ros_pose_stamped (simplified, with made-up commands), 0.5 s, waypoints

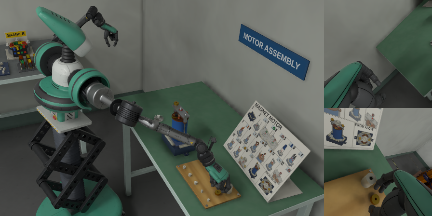R 293 -848 46, 1 1 -100, 31 -95 -1, 36, tips 15 21 125, 24 72 125, 6 72 125, -10 40 66, -21 39 59. L 410 183 338, -1 0 -100, -91 42 1, 8, tips 15 -31 124, 15 -63 126, 7 -44 74, -10 -40 66, -22 -39 59. Base. Camera -630 -1512 1161, 55 64 -54, 77 -64 3
right_pose: {position: {x: 0.2926, y: -0.8481, z: 0.0456}, orientation: {x: -0.988, y: -0.155, z: -0.005, w: 0.004}}
right_gripper: {position: 0.0359}
right_thumb: {thumb_x: 0.0151, thumb_y: 0.0213, thumb_z: 0.1246}
right_index: {index_x: 0.0237, index_y: 0.0721, index_z: 0.1255}
right_middle: {middle_x: 0.0059, middle_y: 0.0722, middle_z: 0.1251}
right_ring: {ring_x: -0.0097, ring_y: 0.0399, ring_z: 0.0659}
right_little: {little_x: -0.0213, little_y: 0.0390, little_z: 0.0595}
left_pose: {position: {x: 0.4101, y: 0.1831, z: 0.3384}, orientation: {x: 0.541, y: -0.841, z: -0.003, w: 0.003}}
left_gripper: {position: 0.0076}
left_thumb: {thumb_x: 0.0154, thumb_y: -0.0310, thumb_z: 0.1241}
left_index: {index_x: 0.0153, index_y: -0.0633, index_z: 0.1255}
left_middle: {middle_x: 0.0067, middle_y: -0.0439, middle_z: 0.0743}
left_ring: {ring_x: -0.0097, ring_y: -0.0403, ring_z: 0.0662}
left_little: {little_x: -0.0216, little_y: -0.0392, little_z: 0.0593}
base: {forward: 0.0000, left: 0.0000, turn_left: 0.000}

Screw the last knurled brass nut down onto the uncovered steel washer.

right_pose: {position: {x: 0.2850, y: -0.8557, z: 0.0524}, orientation: {x: -0.988, y: -0.155, z: -0.001, w: -0.003}}
right_gripper: {position: 0.0363}
right_thumb: {thumb_x: 0.0150, thumb_y: 0.0215, thumb_z: 0.1246}
right_ring: {ring_x: -0.0098, ring_y: 0.0399, ring_z: 0.0655}
right_little: {little_x: -0.0208, little_y: 0.0391, little_z: 0.0587}
left_pose: {position: {x: 0.4103, y: 0.1831, z: 0.3383}, orientation: {x: 0.541, y: -0.841, z: -0.003, w: 0.003}}
left_gripper: {position: 0.0073}
left_thumb: {thumb_x: 0.0154, thumb_y: -0.0313, thumb_z: 0.1242}
left_index: {index_x: 0.0148, index_y: -0.0624, index_z: 0.1250}
left_ring: {ring_x: -0.0096, ring_y: -0.0403, ring_z: 0.0661}
left_little: {little_x: -0.0212, little_y: -0.0389, little_z: 0.0587}
